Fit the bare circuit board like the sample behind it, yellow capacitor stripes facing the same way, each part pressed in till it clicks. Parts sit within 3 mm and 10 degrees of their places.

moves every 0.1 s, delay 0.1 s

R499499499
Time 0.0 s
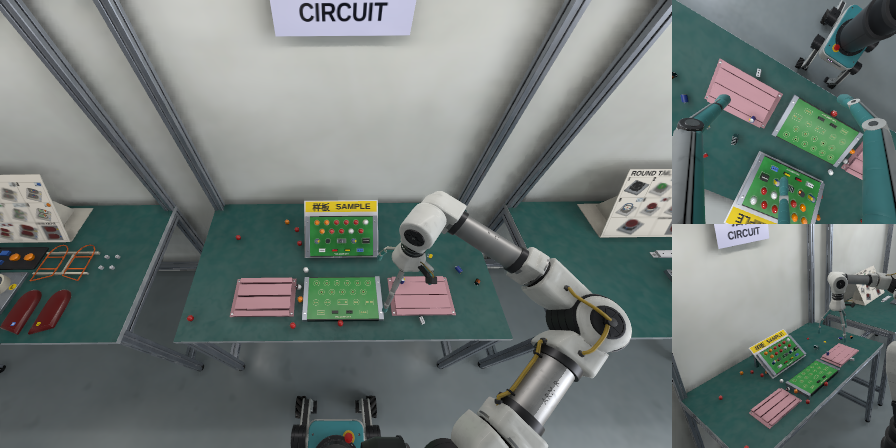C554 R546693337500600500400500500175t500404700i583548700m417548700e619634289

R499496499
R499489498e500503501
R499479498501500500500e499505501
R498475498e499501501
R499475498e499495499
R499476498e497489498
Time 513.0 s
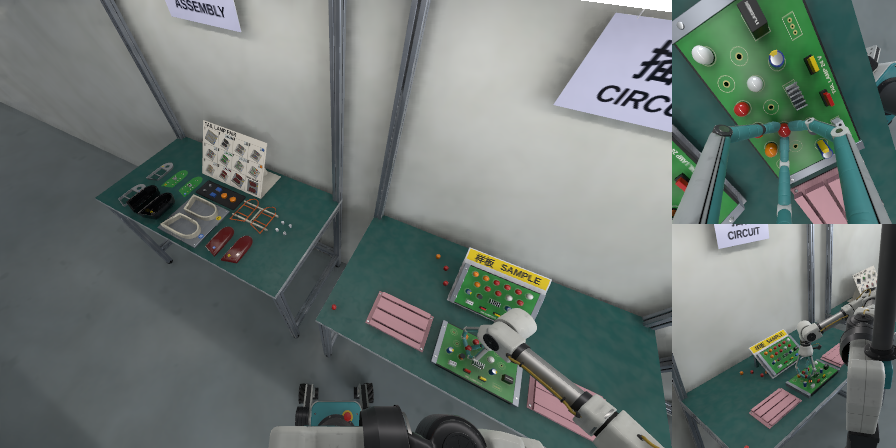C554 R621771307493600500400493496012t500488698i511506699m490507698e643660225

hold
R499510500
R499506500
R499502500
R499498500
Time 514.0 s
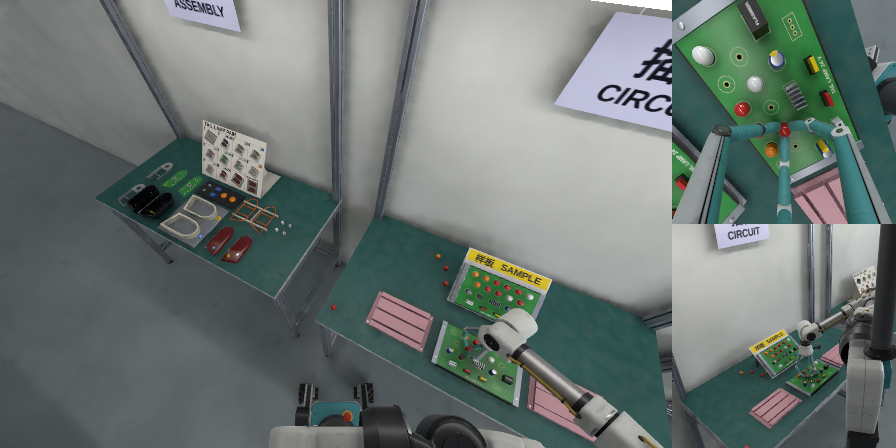C554 R620770306493600500400493496012t500488697i512507699m490507699e642660224

R499498500t500508497i489493496m511493496
Rt500499500i501500500m499500500
Rt500499500i501501500m499501500
R499499500t500499500i501501500m498501500
Rt500498500i501501500m498501500
hold
Ri500501499
Rt500501500
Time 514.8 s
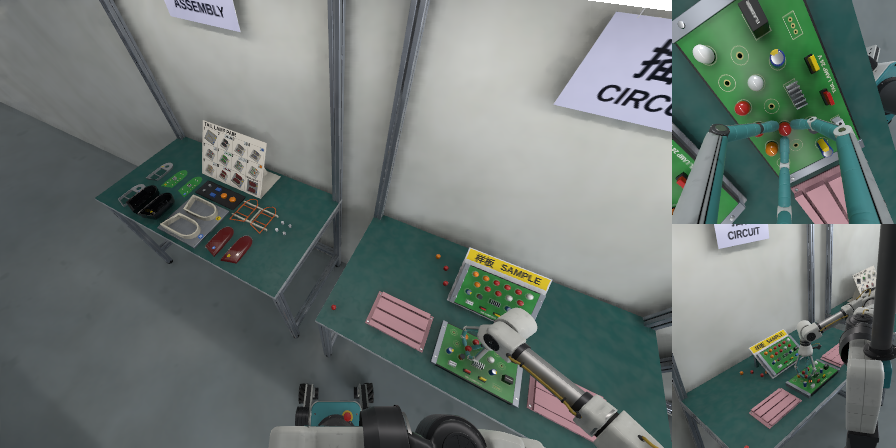C554 R620770307493600500400493496021t500484698i515509699m486509699e642660224

R499499498
hold
R499499498
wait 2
R499495499
R499490499
R499483499
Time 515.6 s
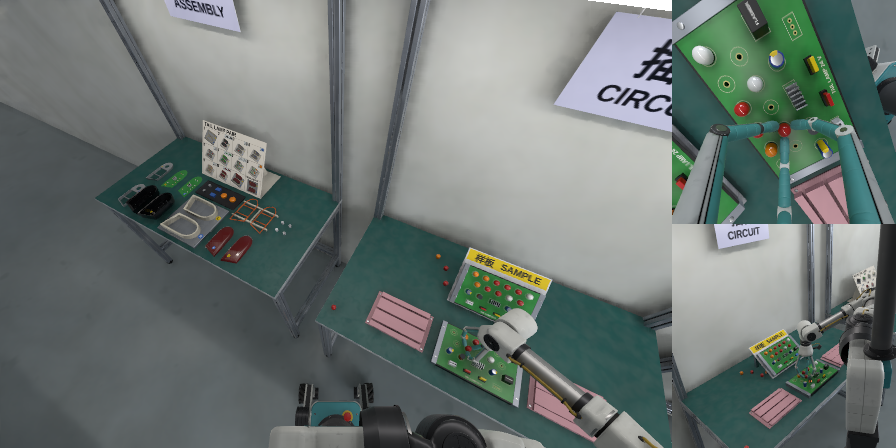C554 R620770306493600500400493496020t500485698i515509699m486509699e642660224

R498477500500501500500t500498500i502501500m497501500
R498469504500504500500t500496501
R498465511499509499500t500496501i502501500m497501500e500502501
R498467524499514499500t500497501e503502516
R496473537498519499500m499500500e505501533
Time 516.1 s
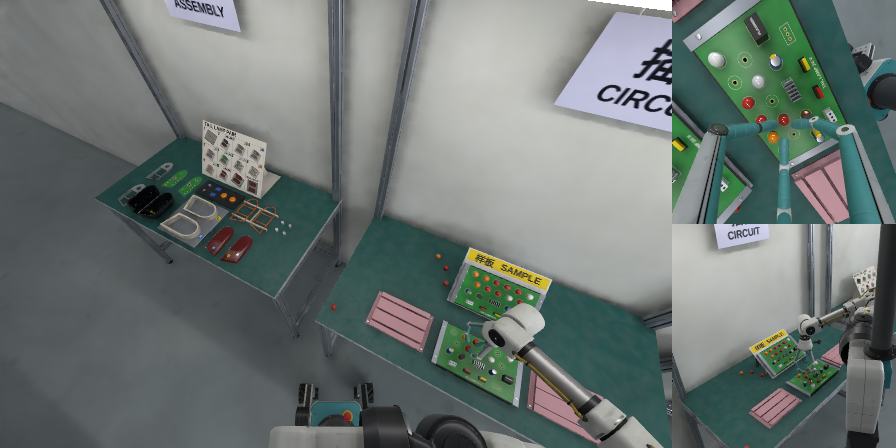C554 R620760308493600500400493501025t500482699i517510699m483510699e641660221

R496480546498521499500t500498500m499500500
R496485550499522499500
R496489550499522499500t500499500
R495491550499522499500
R495493550499522499500
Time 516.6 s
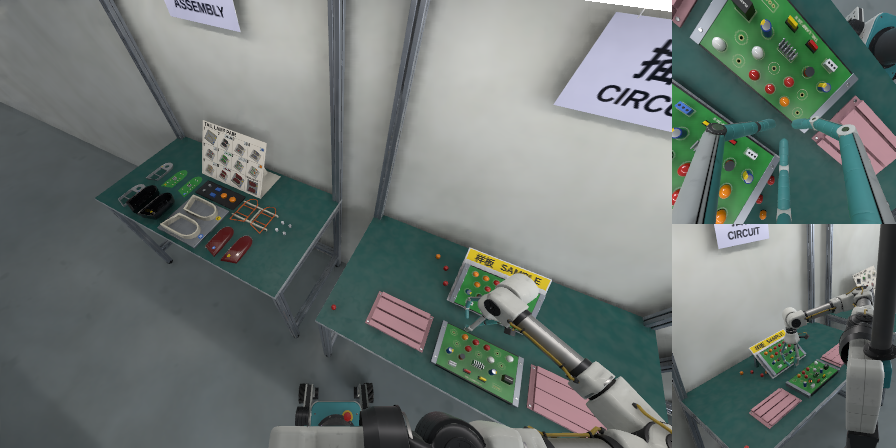C554 R619752327495600500405495531028t500479699i517510699m482510699e643658239

R495495550499522499500
R496496550500522499500
R496496550500522499500
R496498550500522498500e488493549
R495499551500522498500e485492549
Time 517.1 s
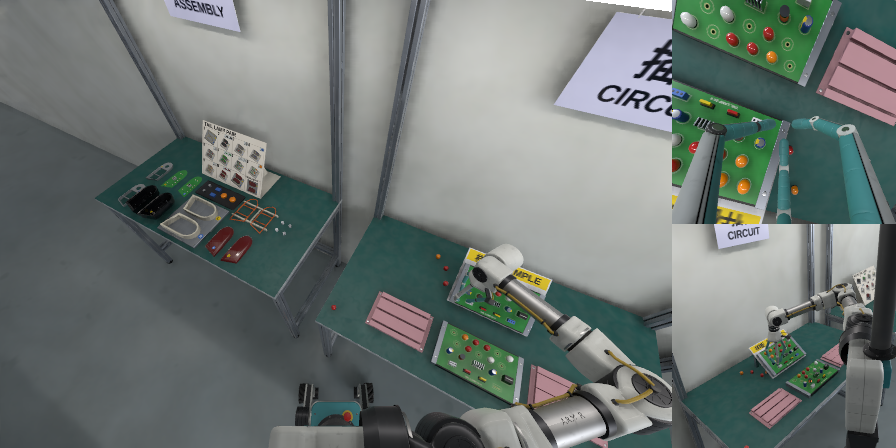C554 R618750349496600499421497561028t500479699i517510699m482510699e641655262

R495500551500522498500
R495501551500522499500
R496502550500522499500
R496504550501522499500
R496506549501522498500
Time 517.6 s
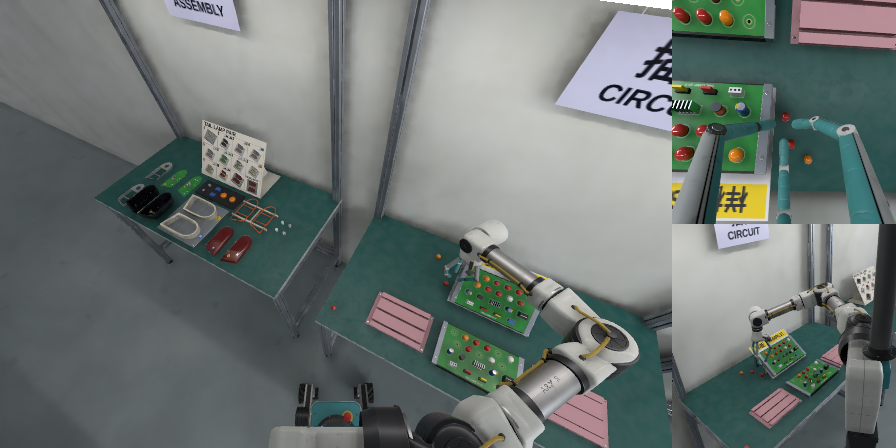C554 R617750372497600499446499584028t500479699i517510699m482510699e633653284

R495507549501522498500e467505549
R495510549500522498500
R495513547500522499500
R496518541501521499500
R497521533501518499500
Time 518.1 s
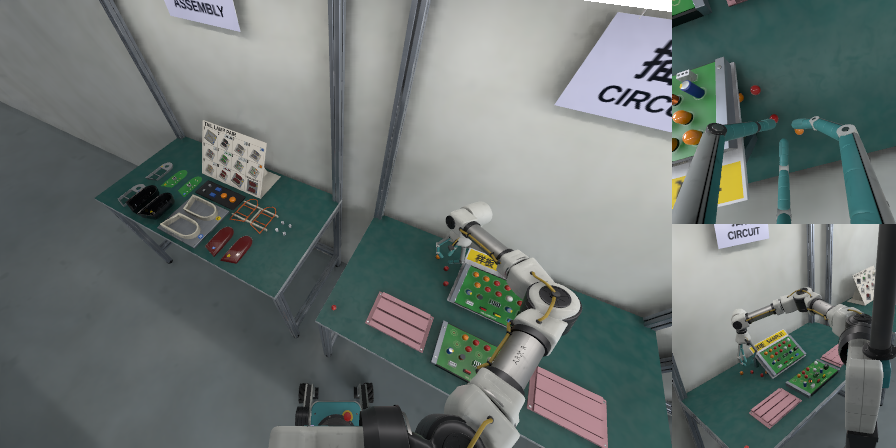C554 R615755394499600499477501597028t500479699i517510699m482510699e618656305

R498521521501513498500
R498519510501508499500
R499512502501504499500
hold
hold
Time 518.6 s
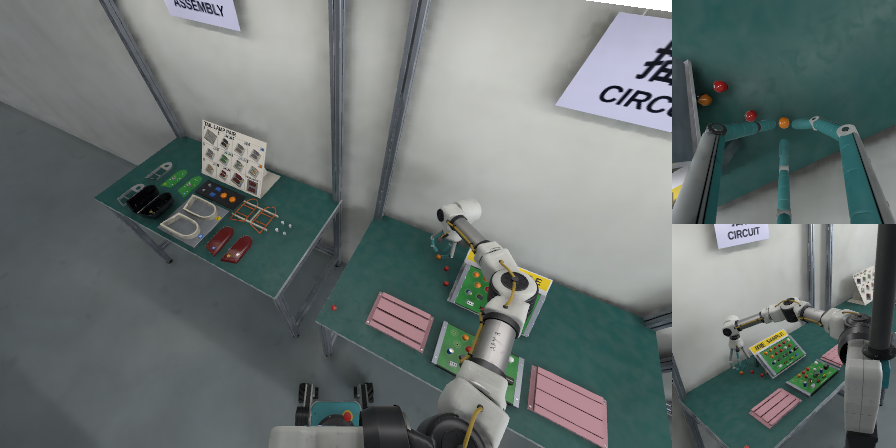C554 R615764403500600499496501600028t500479699i517510699m482510699e607663315

hold
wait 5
R498497498
hold
hold
hold
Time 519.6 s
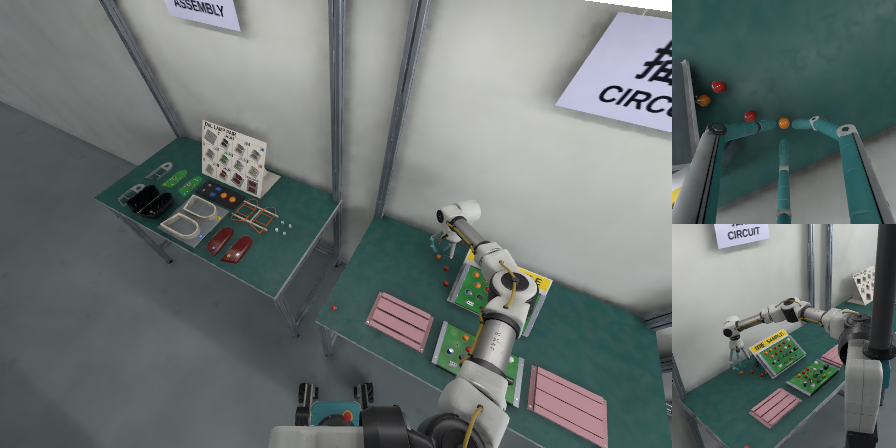C554 R615764403500600500496500600028t500479699i517510699m482510699e607663315

R499503499
R500507499
R500511499
R500511499
R499512499
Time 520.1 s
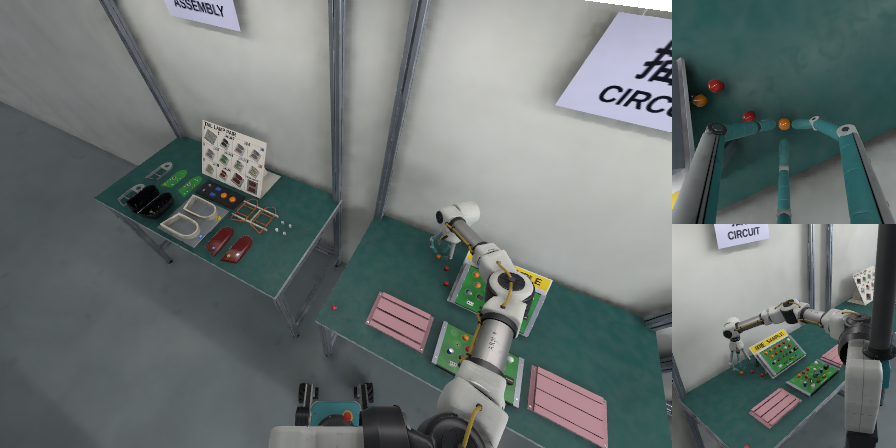C554 R615767403500600500496500600028t500479699i517510699m482510699e606665315

R499512499
R499511499e490508505
R499509498
R499505498
hold
